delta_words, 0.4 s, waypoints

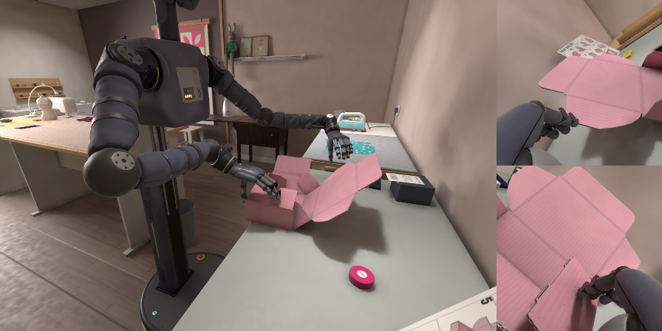R 37 368 648, 31 95 -8, 92 -32 -23, 96, tips 15 -9 123, 21 99 126, 4 106 126, -12 107 121, -28 104 102. L 365 332 898, -2 88 -48, 2 48 88, 96, tips 15 12 123, 21 -106 124, 4 -106 126, -13 -107 121, -28 -105 102. Base. Camera 1316, 0 37 93, 100 1 0

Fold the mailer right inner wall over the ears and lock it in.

R left 1 down 4 near 1 tipleft 1 close 14t500501500i500494501m500500500r500500500l500500500 L right 46 down 18 near 50 tipnear 3 ccw 5t500500500i500501500m500500500r500500500l500500500 B500500500
